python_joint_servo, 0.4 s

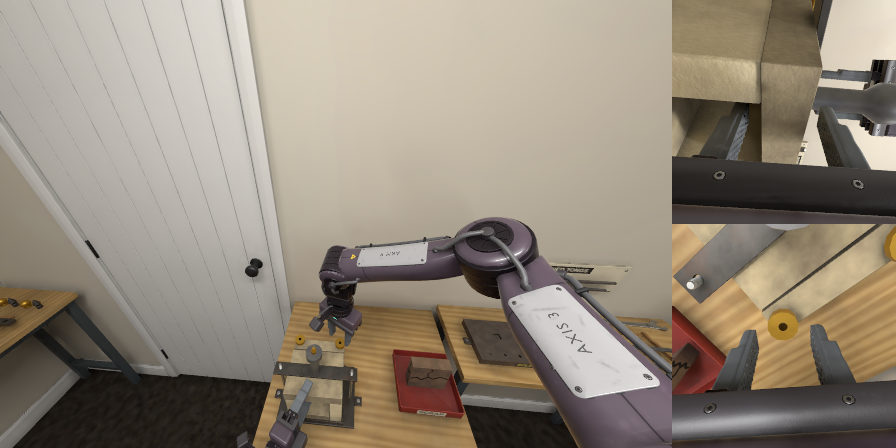R joints 99 10 -124 76 -61 16 -160, 539 -60 203, 0 0 -100, 67 74 0, 44. L joints 24 35 -104 86 66 2 -45, 432 35 139, 86 -51 0, 0 0 100, 58. Torso joints 901. Base. Camera 147 -9 816, 86 -9 -51, -10 -99 0
right.servo_j([1.723, 0.168, -2.160, 1.319, -1.056, 0.276, -2.796])
right.gripper.move(0.044)
left.servo_j([0.419, 0.603, -1.820, 1.496, 1.158, 0.031, -0.785])
left.gripper.move(0.058)
torso.move(0.901)
base.move(0.000, 0.000, 0.000)

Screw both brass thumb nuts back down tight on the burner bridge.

right.servo_j([1.664, 0.144, -2.185, 1.267, -1.017, 0.255, -2.807])
left.servo_j([0.411, 0.816, -1.866, 1.725, 1.095, 0.063, -0.658])
